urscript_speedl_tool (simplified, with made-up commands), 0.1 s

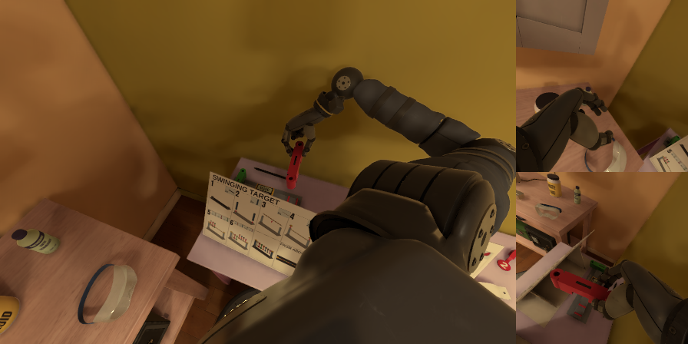R 120 477 417, 3 94 -34, -95 14 28, 20, tips 16 27 124, 25 62 125, 5 62 124, -10 43 56, -22 41 51. L -497 432 3, 48 58 66, 82 -1 -58, 38, tips 15 -20 124, 24 -73 126, 6 -73 125, -10 -40 66, -21 -39 59. Base. Head -40 54. Camera 774, 0 81 58, 100 0 0

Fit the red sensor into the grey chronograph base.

right: speedl(in_tool([-0.082, 0.088, 0.169, 0.38, -0.15, 0.23]), a=5)
right: rq_move(240)
right: set_thumb([0.000, 0.000, 0.000])
right: set_index([0.000, 0.000, 0.000])
right: set_middle([0.000, 0.000, 0.000])
right: set_ring([0.000, 0.000, 0.000])
right: set_little([0.000, 0.000, 0.000])
left: speedl(in_tool([0.000, 0.000, 0.000, 0.00, 0.00, 0.00]), a=5)
left: rq_move(154)
left: set_thumb([0.000, 0.000, 0.000])
left: set_index([0.000, 0.000, 0.000])
left: set_middle([0.000, 0.000, 0.000])
left: set_ring([0.000, 0.000, 0.000])
left: set_little([0.000, 0.000, 0.000])
set_base([0.000, 0.000, 0.00])
set_head([0.00, 0.00])
